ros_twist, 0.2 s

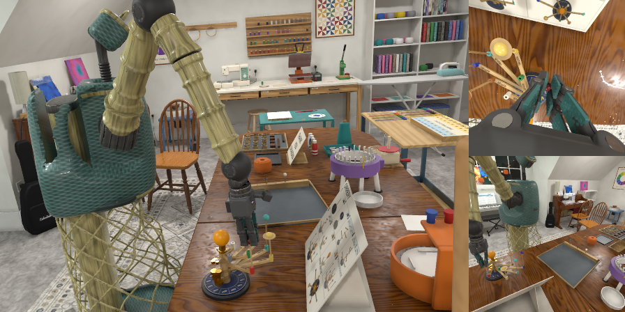R 405 -689 962, 8 -6 -99, -52 -85 1, 10. Base. Camera 132 -1646 1560, 24 92 -32, 96 -27 -8

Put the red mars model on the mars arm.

twist: {linear: {x: -0.003, y: 0.003, z: -0.022}, angular: {x: 0.00, y: 0.00, z: 0.00}}
gripper: {position: 0.000}
cmd_vel: {linear: {x: 0.000, y: 0.000}, angular: {z: 0.00}}
